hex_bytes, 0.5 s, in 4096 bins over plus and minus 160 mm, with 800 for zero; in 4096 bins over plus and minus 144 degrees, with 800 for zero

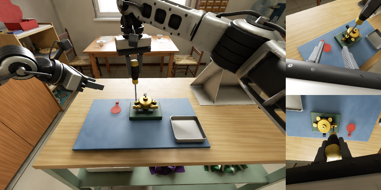R -32 220 406, 0 100 0, -95 0 -32, 29. L -177 253 363, 49 67 56, 75 0 -66, 48. Base. Head -6 40. Camera 478, 0 65 76, 100 0 0

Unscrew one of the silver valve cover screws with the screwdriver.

7F97FC7EC8008037E9D3F800800800800800800901800800800800800
